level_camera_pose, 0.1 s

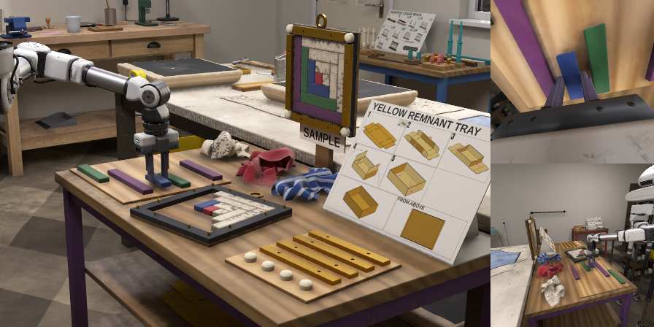R -234 604 1955, 1 100 1, 83 -1 56, 31. Base. Camera 642, 0 28 96, 100 0 0
R442651739501600501583499556031 B500500500

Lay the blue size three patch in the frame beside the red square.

R443645736501600501583499556000
